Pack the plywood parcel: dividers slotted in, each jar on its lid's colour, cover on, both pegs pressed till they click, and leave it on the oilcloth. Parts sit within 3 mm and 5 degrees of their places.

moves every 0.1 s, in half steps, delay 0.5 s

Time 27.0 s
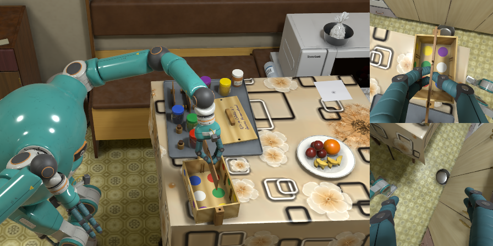C545 R437821461538592493552473419126t500425646i512574647m488574647e361801427 L536835529517593467404508473000t500508644i512493646m488493646e488789613

hold
hold
L501510502498500501500e500496500
L503522500e501504502
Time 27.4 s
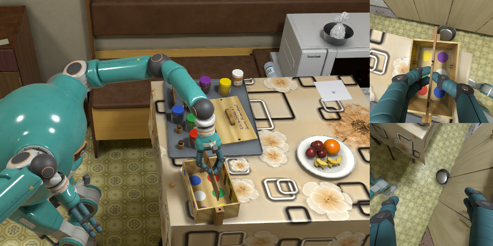C545 R437821461538592493552473419126t500425646i512574647m488574647e361801427 L537840528518593468404509473000t500508644i512493646m488493646e489791611

L503520500
L502512499
L500506500
hold
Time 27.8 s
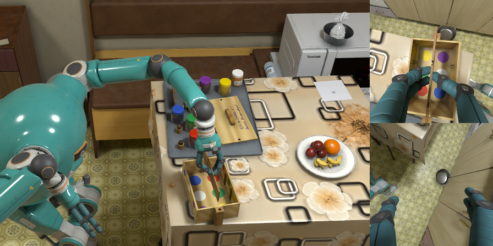C545 R437821461538592493552473419126t500425646i512574647m488574647e361801427 L537841528518593467404509473000t500508644i512493646m488493646e489791611

hold
hold
L501506502
L501514502
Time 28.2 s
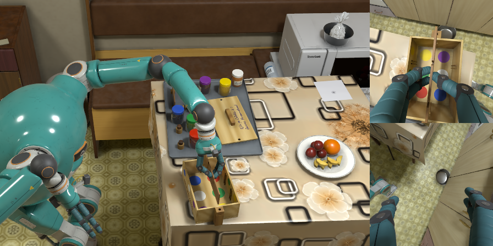C545 R437821461538592493552473419126t500425646i512574647m488574647e361802427 L537844528518593467404508473000t500508644i512493646m488493646e489793611

L500518500
L502516499
L502512499
L500510500
hold
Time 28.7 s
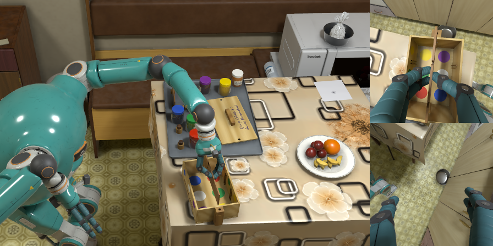C545 R437821461538592494552473419126t500425646i512574647m488574647e361802427 L537846528517593467404508473000t500508644i512493646m488493646e489794612

L500502500
hold
hold
L500506500
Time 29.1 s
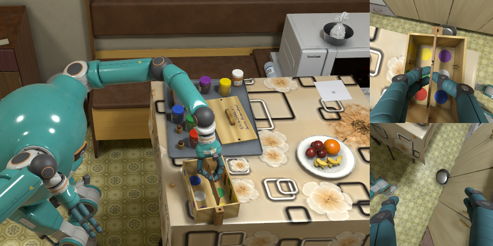C545 R437821461538592493552473419126t500425646i512574647m488574647e361802427 L538849528518593467404508473000t500508644i512493646m488493646e490795612

L500516500
L500526500
L500532500503500500500t500481490m500521488
L499540498
L499544498
L498536501
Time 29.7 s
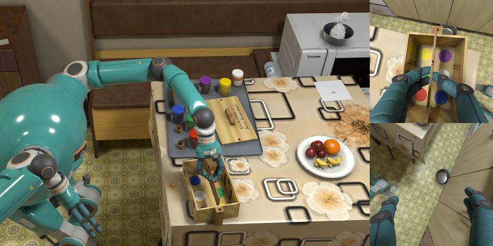C545 R437821461538592493552473419126t500425646i512574647m488574647e361802427 L538850528518593467404508473000t500508644i512493646m488493646e490796612

L500524500
L500518500
L500516500
hold
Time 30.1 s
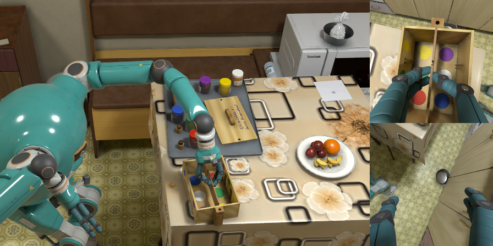C545 R437821461538592493552473419126t500425646i512574647m488574647e361802427 L538858528517593468404509473000t500508644i512493646m488493646e491800611

L500502500
hold
hold
Lt500490496i500511495m500511495
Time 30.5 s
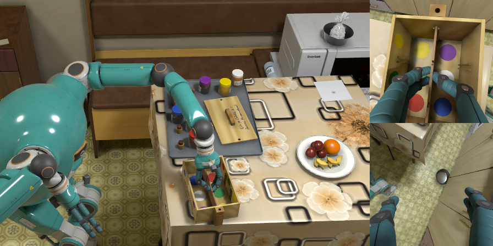C545 R437821461538592493552473419126t500425646i512574647m488574647e361802427 L537864528517593468404509473000t500508644i512493646m488493646e491802611

Lt500501500i500501500m500501500
Lt500501500i500499500m500499500
Lt500502500i500497500m500497500
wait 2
Lt500501500
Li500498500m500499500
Lt500502501m500498500
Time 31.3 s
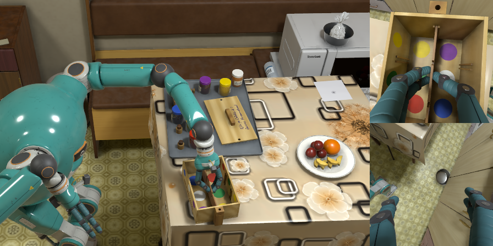C545 R437821461538592493552473419126t500425646i512574647m488574647e361802427 L537864528517593468404509473002t500510645i512491646m488491647e491803612

Li500498500
Lt500502501
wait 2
L500478500
L499452506t500502500i500498500m500498500
L493434526500502500500
L484434551500504500500
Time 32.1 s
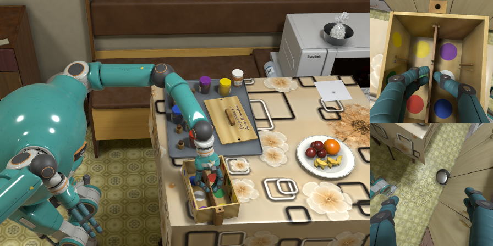C545 R437821461538592493552473419126t500425646i512574647m488574647e361802427 L537864528517593468404509473009t500513645i512488646m488487647e491803611

L480454577500504500500
L473480595501504502500e485476601
L471496602501504502500e481484602
L471498602501504502500e475494601
L471502602500504503500e470500598
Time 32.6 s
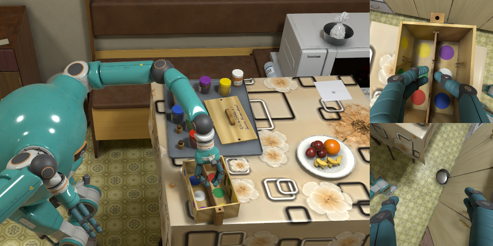C545 R437821461538592494552473419126t500425646i512574647m488574647e361802427 L536854532517593468404509474012t500515646i512486646m488486647e490796618

L473500601500504503500e464498593
L473502601501504502500e455496592
L471500599500504500500
L470500600501504502500
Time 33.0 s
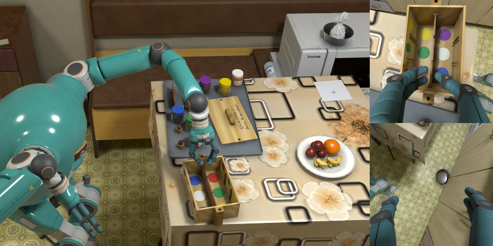C545 R437821461538592494552473419126t500425646i512574647m488574647e361802427 L531849552516593468403509477013t500515646i512486646m488486647e486792641

L471500602501504502500
L473500601501504502500
L471502602501504502500
L471500602501504502500
